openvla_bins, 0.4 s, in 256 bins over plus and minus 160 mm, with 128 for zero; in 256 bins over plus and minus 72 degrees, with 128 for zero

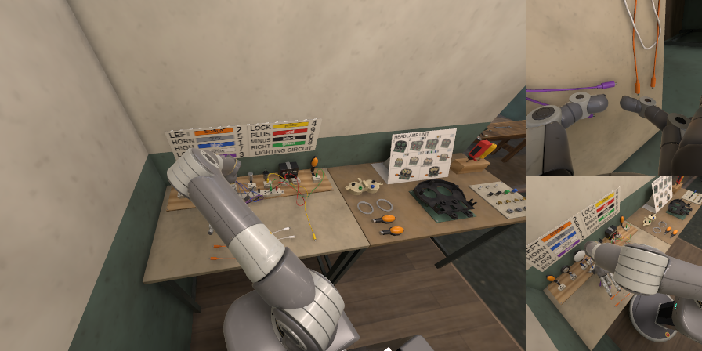R -174 226 941, -9 96 25, -16 24 -96, 16, tips 0 -21 158, 30 124 157, 0 18 160, -30 125 157. Base. Camera 889, 0 -71 -71

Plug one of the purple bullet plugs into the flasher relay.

130 124 134 102 181 141 26 128 128 128 128 128 128 128 128 128 128 128 128 128 128 128
